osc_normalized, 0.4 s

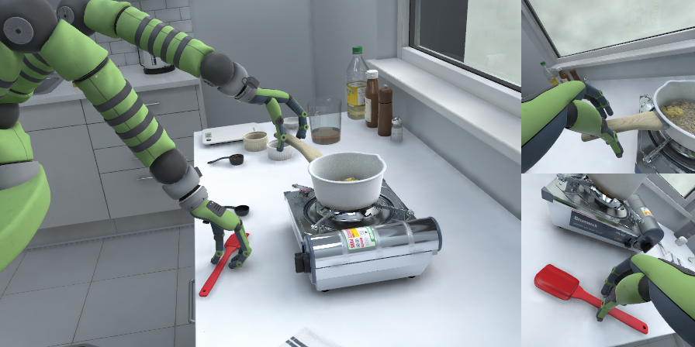R 634 -224 16, -8 4 -100, 91 -40 -9, 28, tips 15 19 147, 23 62 144, 6 62 144. L 833 -35 208, 26 -17 -95, -84 -53 -13, 56, tips 15 -5 146, 23 -76 144, 6 -76 144. Camera 658 -1183 642, 7 91 -41, 99 -12 -10

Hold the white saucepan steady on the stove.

[0.028, 0.107, 0.119, 0.000, 0.000, 0.000, 0.51, 0.000, 0.000, 0.000, 0.000, 0.000, 0.000, 0.000, 0.000, 0.000, 0.000, 0.000, 0.000, 0.000, 0.000, 0.000, 0.05, 0.000, 0.000, 0.000, 0.000, 0.000, 0.000, 0.000, 0.000, 0.000]
